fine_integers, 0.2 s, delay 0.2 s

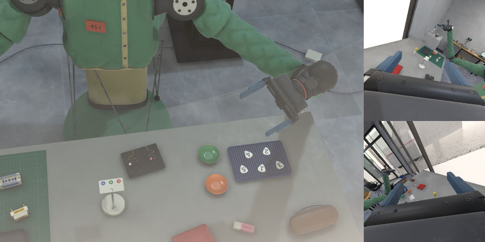R 816 -352 407, 39 92 -7, 89 -39 -23, 110. L 606 397 362, 46 -88 -14, -86 -48 19, 110. Camera 1330 81 1411, -55 9 -83, 6 100 7
81612,-35173,40662,-16209,-8268,-12934,11000,60611,39669,36200,17321,-8266,13322,11000

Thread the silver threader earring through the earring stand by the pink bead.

81600,-35219,40646,-16196,-8266,-12947,11000,62044,32717,33662,18075,-9151,12303,11000
